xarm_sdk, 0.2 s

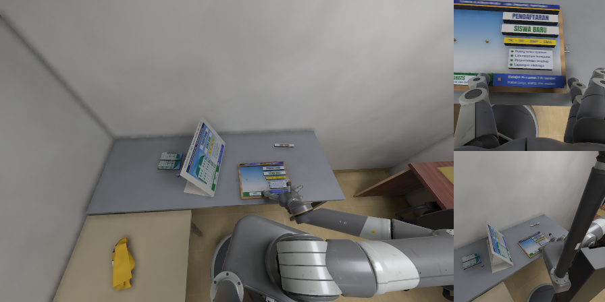R 432 -11 44, 57 23 -79, 37 -93 0, 152, tips 0 -93 175, 30 121 160, 0 91 178, -30 120 161. Base. Camera 7 180 988, 53 19 -83, 33 -94 0
arm.set_servo_cartesian([432.1, -10.7, 44.5, 180.0, -38.1, 22.0])
arm.set_gripper_position(850)
arm.move_thumb(0.0, -93.0, 175.3)
arm.move_index(30.3, 121.1, 160.3)
arm.move_middle(0.0, 91.3, 178.0)
arm.move_ring(-30.3, 119.6, 160.8)
base.move(0.0, 0.0, 0.0)

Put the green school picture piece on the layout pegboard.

arm.set_servo_cartesian([432.0, -10.3, 59.9, 180.0, -38.0, 22.0])
arm.set_gripper_position(848)
arm.move_thumb(0.0, -92.8, 175.4)
arm.move_index(30.3, 124.0, 157.2)
arm.move_middle(0.0, 90.4, 177.5)
arm.move_ring(-30.3, 124.2, 157.3)
